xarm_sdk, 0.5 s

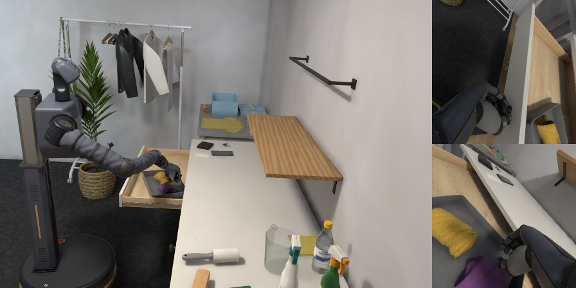R 608 37 77, 10 4 -99, 90 42 11, 13, tips 15 34 124, 21 61 125, 4 62 125, -12 59 122, -28 61 109. L 357 272 30, 89 -36 -29, -7 -72 69, 17, tips 15 -32 123, 21 -62 124, 3 -64 124, -13 -62 122, -27 -63 110. Base. Camera 442 -1902 1042, 19 92 -35, 98 -18 6
right.set_servo_cartesian([608.0, 36.7, 77.4, 173.7, 0.1, 115.0])
right.set_gripper_position(112)
right.move_thumb(15.3, 33.6, 123.6)
right.move_index(20.9, 60.6, 125.1)
right.move_middle(3.9, 61.7, 125.2)
right.move_ring(-12.4, 59.2, 121.9)
right.move_little(-27.7, 61.0, 109.4)
left.set_servo_cartesian([357.1, 271.6, 29.7, 112.5, -41.8, 52.8])
left.set_gripper_position(147)
left.move_thumb(15.0, -31.5, 122.7)
left.move_index(20.6, -62.3, 124.1)
left.move_middle(3.5, -63.9, 124.3)
left.move_ring(-12.9, -61.7, 122.0)
left.move_little(-27.1, -63.4, 109.6)
base.move(0.0, 0.0, 0.0)

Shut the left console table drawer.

right.set_servo_cartesian([599.1, 31.4, 103.5, 170.1, 0.2, 114.3])
right.set_gripper_position(126)
right.move_thumb(15.5, 31.9, 124.3)
right.move_index(20.9, 61.0, 125.3)
right.move_middle(3.9, 61.7, 125.1)
right.move_ring(-12.3, 62.2, 121.9)
right.move_little(-27.6, 64.0, 109.4)
left.set_servo_cartesian([356.1, 273.7, 28.7, 112.8, -41.8, 52.3])
left.set_gripper_position(12)
left.move_thumb(17.2, -63.6, 107.8)
left.move_index(20.2, -50.2, 121.1)
left.move_middle(4.7, -48.1, 114.5)
base.move(0.0, 0.1, 0.0)
